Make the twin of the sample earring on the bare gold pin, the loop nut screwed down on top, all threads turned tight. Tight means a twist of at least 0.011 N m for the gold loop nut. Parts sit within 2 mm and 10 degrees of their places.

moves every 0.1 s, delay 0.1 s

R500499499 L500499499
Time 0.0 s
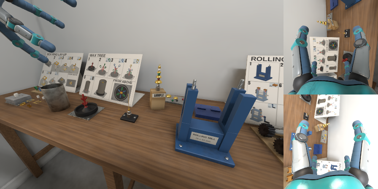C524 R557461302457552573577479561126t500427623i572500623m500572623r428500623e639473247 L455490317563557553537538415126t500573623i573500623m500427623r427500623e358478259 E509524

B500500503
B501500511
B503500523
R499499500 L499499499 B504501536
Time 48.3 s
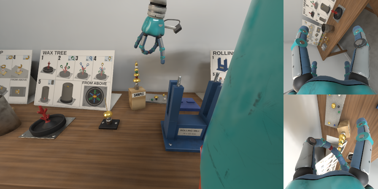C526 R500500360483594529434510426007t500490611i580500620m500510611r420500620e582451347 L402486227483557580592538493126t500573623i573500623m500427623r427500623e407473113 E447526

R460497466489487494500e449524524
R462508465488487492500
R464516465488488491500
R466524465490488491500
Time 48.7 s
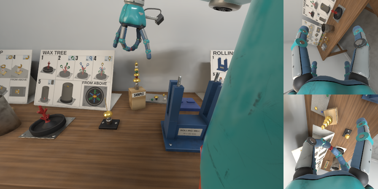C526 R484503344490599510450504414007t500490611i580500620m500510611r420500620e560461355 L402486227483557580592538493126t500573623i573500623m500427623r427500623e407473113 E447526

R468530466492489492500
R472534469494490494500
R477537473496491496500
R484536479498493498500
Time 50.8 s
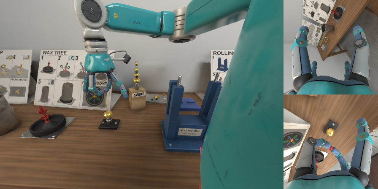C526 R468532326500600500470500405007t500490611i580500620m500510611r420500620e536481354 L402486227483557580592538493126t500573623i573500623m500427623r427500623e407473113 E447526

R500504499m500495498
R500504500
R500505500
R501504500
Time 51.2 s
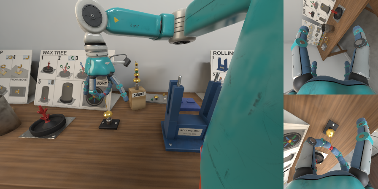C526 R468534326500600500470500405007t500490611i580500620m500511612r420500620e536482354 L402486227483557580592538493126t500573623i573500623m500427623r427500623e407473113 E447526

R501503500
R501502500
R501502499
R500501499
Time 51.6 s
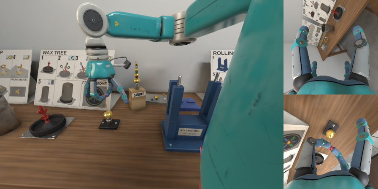C526 R468536326500600500470500405007t500490611i580500620m500511612r420500620e537483354 L402486227483557580592538493126t500573623i573500623m500427623r427500623e407473113 E447526

R500501500
R500502500
R501504500m500494496
R501505500
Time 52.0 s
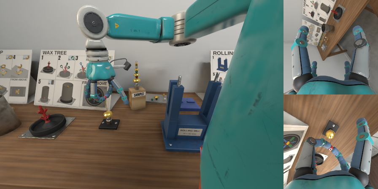C526 R468538326500600500470500405007t500491611i580500620m500511612r420500620e537483354 L402486227483557580592538493126t500573623i573500623m500427623r427500623e407473113 E447526

R500505499
R500504499
R500504500
R500505500
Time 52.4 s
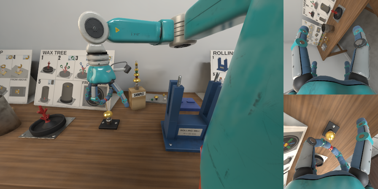C526 R468540326500600500470500405007t500491611i580500620m500511612r420500620e537485354 L402486227483557580592538493126t500573623i573500623m500427623r427500623e407473113 E447526

R500505499
R501505499
R501504499
R500504500
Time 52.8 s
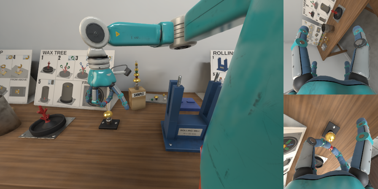C526 R468543326499600500470500405007t500491611i580500620m500511612r420500620e537486353 L402486227483557580592538493126t500573623i573500623m500427623r427500623e407473113 E447526

R500505500
R501505500
R501504500
R500504499
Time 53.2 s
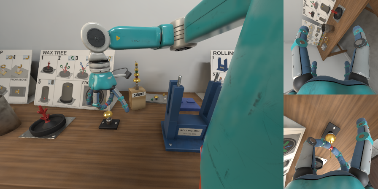C526 R468545326499600500470499405007t500491611i580500620m500511612r420500620e537487353 L402486227483557580592538493126t500573623i573500623m500427623r427500623e407473113 E447526

R500505499
R501505500
R501505500
R500504500
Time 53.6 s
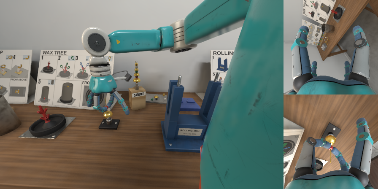C526 R468548326499600500470499405007t500491611i580500620m500511612r420500620e537489353 L402486227483557580592538493126t500573623i573500623m500427623r427500623e407473113 E447526

R500504500
R500504499t500503498m500493495
R501503499
R501502500
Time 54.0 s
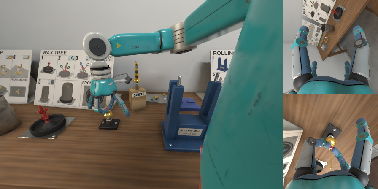C526 R468550326499600500470499405007t500490611i580500620m500510611r420500620e537490352 L402486227483557580592538493126t500573623i573500623m500427623r427500623e407473113 E447526

R501502500
R500502500
R500502499
hold
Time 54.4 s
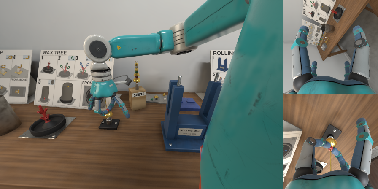C526 R468551326499600500470500405006t500490611i580500620m500510611r420500620e537490352 L402486227483557580592538493126t500573623i573500623m500427623r427500623e407473113 E447526

R500499500
hold
R501499500
hold
hold
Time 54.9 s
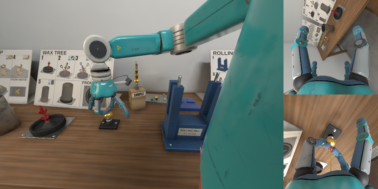C526 R468551326499600500470500405008t500490611i580500620m500511611r420500620e537490352 L402486227483557580592538493126t500573623i573500623m500427623r427500623e407473113 E447526

hold
Rt500503499m500496498
Rt500501499m500498499
Rt500499500m500501500
Rt500498500m500502500
Rt500496500m500503500
Rt500495500m500504500
Rt500495500i508500495m500505500r492500495
R500498499i511500493r489500493
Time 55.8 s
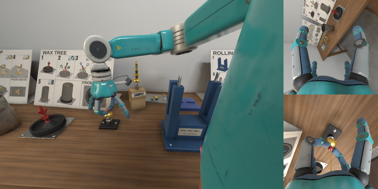C526 R468551326499600500470500405015t500485611i580500620m500514611r420500620e537490352 L402486227483557580592538493126t500573623i573500623m500427623r427500623e407473113 E447526

Ri511500493m500502500r489500493
Ri509500494r490500492
Ri507500495r493500494
Ri505500496r495500495
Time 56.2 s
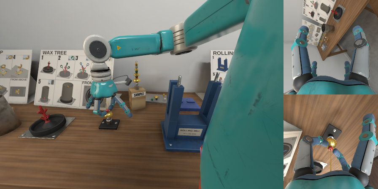C526 R468551326499600500470499405020t500483611i592500612m500517611r409500612e537490352 L402486227483557580592538493126t500573623i573500623m500427623r427500623e407473113 E447526

R501497500i503500497r496500497
R501492500r498500499
R500486500t500496500m500505500
R500477499t500494500i501500499m500507500
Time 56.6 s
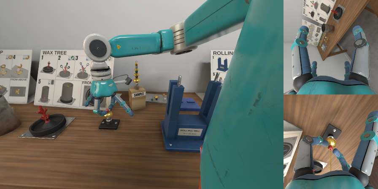C526 R468549326499600500470499405020t500483611i595500609m500517611r403500608e537489353 L402486227483557580592538493126t500573623i573500623m500427623r427500623e407473113 E447526

R500468500
R501458502500501499500
R504452505500502499500
R510451511500505500500
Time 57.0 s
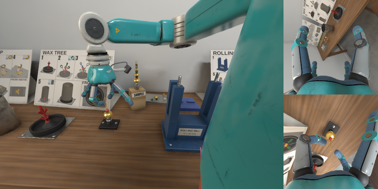C526 R468534327500600500469500405032t500477611i596500608m500523611r404500609e537481354 L402486227483557580592538493126t500573623i573500623m500427623r427500623e407473113 E447526

R517451519501508501500
R523453523502510503500
R526455523504511505500
R529459523506512507500
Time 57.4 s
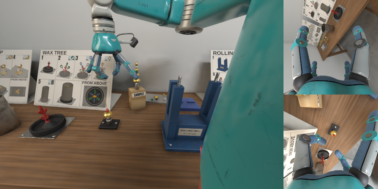C526 R477512336496600503456501410033t500477611i596500608m500524611r404500609e549469356 L402486227483557580592538493126t500573623i573500623m500427623r427500623e407473113 E447526

R531462523508513508500
R533466523509513509500
R535470523510513509500
R537478524510514508500
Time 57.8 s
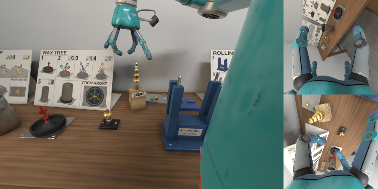C526 R491498347484597518439505421033t500477611i596500608m500524611r404500609e570457353 L402486227483557580592538493126t500573623i573500623m500427623r427500623e407473113 E447526

R539487526510514506500
R540501529507515504500
R538514531503516502500
R532527529497515499500
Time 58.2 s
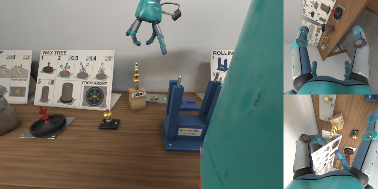C526 R505497358483594530424507435033t500477611i596500608m500524611r404500609e589445341 L402486227483557580592538493126t500573623i573500623m500427623r427500623e407473113 E447526

R525535527492514497500
R519540524489514497500
R516542521487514497500
R513544519487514497500
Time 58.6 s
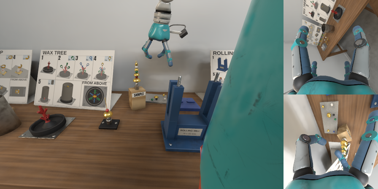C526 R516515370493598518411502454033t500477611i596500608m500524611r404500609e590448342 L402486227483557580592538493126t500573623i573500623m500427623r427500623e407473113 E447526

R511547519487513497500
R509549518489512497500
R507550516491512498500e487527512
R506548512495511498500
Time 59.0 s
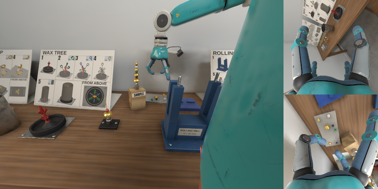C526 R520534376499600503405500469033t500477611i596500608m500524611r404500609e584460347 L402486227483557580592538493126t500573623i573500623m500427623r427500623e407473113 E447526

R504544510498509499500
R503537507500506500500
R502529504500504500500
R501519501500503500500
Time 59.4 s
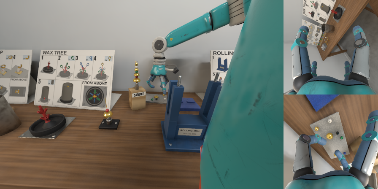C526 R521553380500600500402500481033t500477611i596500608m500524611r404500609e581469350 L402486227483557580592538493126t500573623i573500623m500427623r427500623e407473113 E447526

R500511501
R500505500501501500500
hold
hold
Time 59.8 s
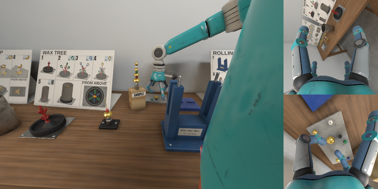C526 R521557380500600500401500483033t500477611i596500608m500524611r404500609e580471350 L402486227483557580592538493126t500573623i573500623m500427623r427500623e407473113 E447526

R500499500
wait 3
R501504500500501500500
R500509500
R500512500500502500500
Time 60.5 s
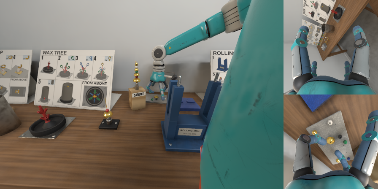C526 R521558380500600500401500484033t500477611i596500608m500524611r404500609e579472350 L402486227483557580592538493126t500573623i573500623m500427623r427500623e407473113 E447526

R500511500
R501509500500501500500
R501507500500501500500
R500506500
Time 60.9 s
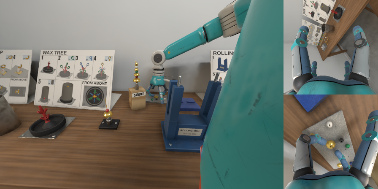C526 R521563380500600500401500486033t500477611i596500608m500524611r404500609e578475351 L402486227483557580592538493126t500573623i573500623m500427623r427500623e407473113 E447526

R500504500
hold
R500500499
Rt500505500m500496500
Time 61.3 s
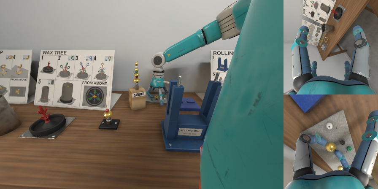C526 R521565381500600500401500486033t500477611i596500608m500524611r404500609e578476351 L402486227483557580592538493126t500573623i573500623m500427623r427500623e407473113 E447526

Rm500495500
R501499500t500505500
Rt500503500m500495500
Rt500503500m500495500
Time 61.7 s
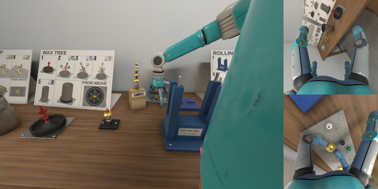C526 R521565380500600500401500486024t500482611i596500608m500519611r404500609e578476351 L402486227483557580592538493126t500573623i573500623m500427623r427500623e407473113 E447526

Rt500503500
Rt500501500m500498500
Rt500500499i500500501m500497498
Rt500502497i498500502m500494496r502500502
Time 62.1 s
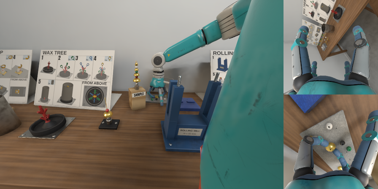C526 R521565380500600500401500486020t500483611i596500608m500517611r404500609e578476351 L402486227483557580592538493126t500573623i573500623m500427623r427500623e407473113 E447526

Rt500504497i495500504m500492495r506500505
Rt500505497i495500504r507500505
Ri495500504r506500505
Ri495500504r505500504
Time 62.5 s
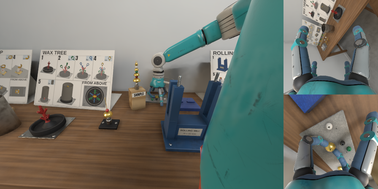C526 R521565380500600500401500486019t500483610i591500612m500516610r410500614e578476351 L402486227483557580592538493126t500573623i573500623m500427623r427500623e407473113 E447526

Rt500505497i495500504m500492496r506500504
Ri494500504
R500498500i494500504r503500502
R500492500i494500504r504500502
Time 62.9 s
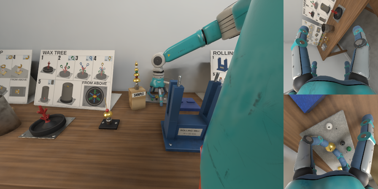C526 R521565380500600500401500486019t500483610i586500616m500516611r416500618e578476351 L402486227483557580592538493126t500573623i573500623m500427623r427500623e407473113 E447526

R500484500i494500503r504500502
R500475499500499501500i495500503
R500467498500496500500i496500502r504500502
R500457496500493500500i496500502r504500502
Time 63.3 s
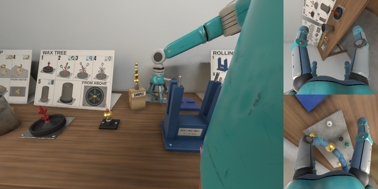C526 R521557380500600500401500485019t500483610i580500620m500516611r420500620e580470350 L402486227483557580592538493126t500573623i573500623m500427623r427500623e407473113 E447526

R499450493501491500500
R499446489504489501500
R498446485507488502500
R496447483510487502500
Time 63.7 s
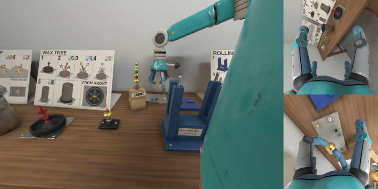C526 R521534376498600506405500469019t500483610i577500621m500516611r423500621e586457346 L402486227483557580592538493126t500573623i573500623m500427623r427500623e407473113 E447526

R493450481512486502500
R490454480513486503500
R487457478512486503500
R481459476511485503500
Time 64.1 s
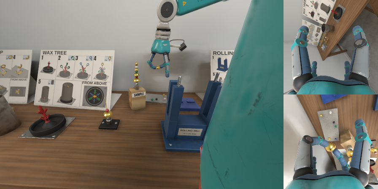C526 R516514368491597524413504450019t500483610i577500622m500516611r423500621e591446340 L402486227483557580592538493126t500573623i573500623m500427623r427500623e407473113 E447526

R475463475509485502500
R465471475504484501500
R458480475499483499500e468524526
R456490476494484496500
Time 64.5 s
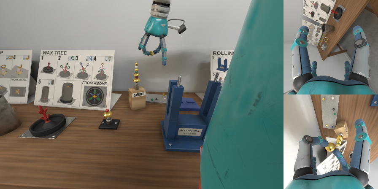C526 R505502359484594528425507434019t500483610i577500622m500516611r423500621e584450346 L402486227483557580592538493126t500573623i573500623m500427623r427500623e407473113 E447526

R457497477491485494500
R458505476489486493500
R460512475490486492500
R462518471491486491500
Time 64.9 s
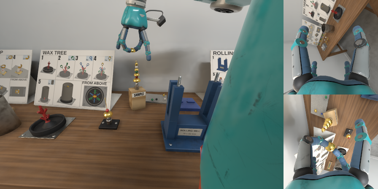C526 R484503347490599511445503417019t500483610i577500622m500516611r423500621e561462355 L402486227483557580592538493126t500573623i573500623m500427623r427500623e407473113 E447526

R464523468491487492500
R470529467493488494500
R476533469496488495500
R484533473498490497500
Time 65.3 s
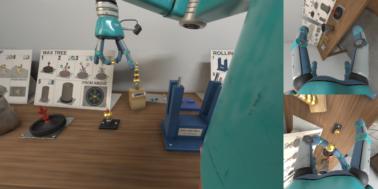C526 R472513334499600501460500409019t500483610i577500622m500516611r423500621e540472356 L402486227483557580592538493126t500573623i573500623m500427623r427500623e408473113 E447526

R490531479500493500500
R495526487500495501500
R499520493500497500500
R500512497
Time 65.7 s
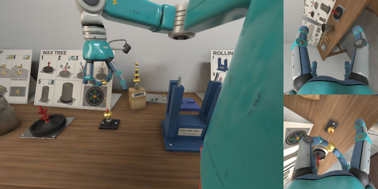C526 R468527327500600500470500405019t500483610i577500622m500516611r423500621e536479354 L402486227483557580592538493126t500573623i573500623m500427623r427500623e408473113 E447526

R500506499500499500500
R501501500
hold
hold
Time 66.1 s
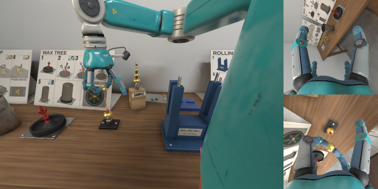C526 R468529326500600500471500404019t500483610i577500622m500516611r423500621e536480354 L402486227483557580592538493126t500573623i573500623m500427623r427500623e407473113 E447526

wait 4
R500500499
R500503499
R501505499
R501504500
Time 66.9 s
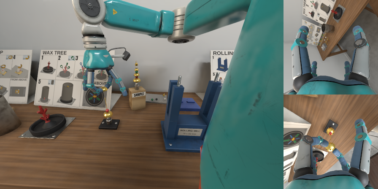C526 R468530326500600500470500405019t500483610i577500622m500516611r423500621e536481354 L402486227483557580592538493126t500573623i573500623m500427623r427500623e407473113 E447526

R501504499
R501504499
R501505499
R500505500
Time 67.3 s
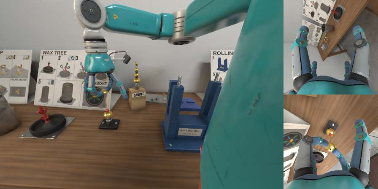C526 R468533326500600500470500404019t500483610i577500622m500516611r423500621e536482354 L402486227483557580592538493126t500573623i573500623m500427623r427500623e407473113 E447526

R500505500
R501504499
R501504499
R500503500
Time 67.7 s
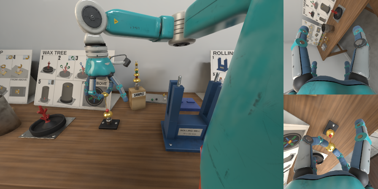C526 R468535326500600500470500404019t500483610i577500622m500516611r423500621e536483354 L402486227483557580592538493126t500573623i573500623m500427623r427500623e407473113 E447526

R500502500
R500501499
R501501499t500505498i499500500m500492494r502500500
R501502500
